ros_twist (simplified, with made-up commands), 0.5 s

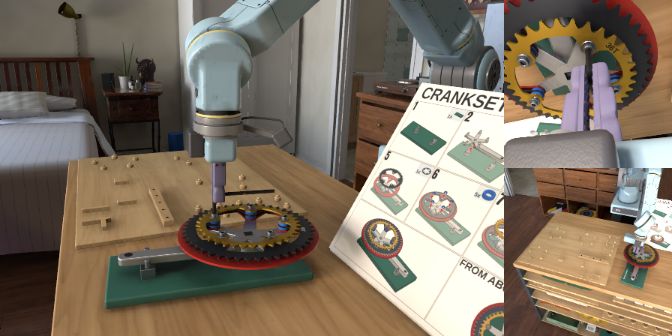R 658 150 942, 1 -1 -100, -10 -99 1, 4. Base. Camera 822 714 1156, -34 -89 -29, -93 35 1

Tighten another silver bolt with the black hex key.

twist: {linear: {x: 0.008, y: 0.006, z: 0.000}, angular: {x: 0.01, y: 0.00, z: -1.88}}
gripper: {position: 0.000}
cmd_vel: {linear: {x: 0.000, y: 0.000}, angular: {z: 0.000}}
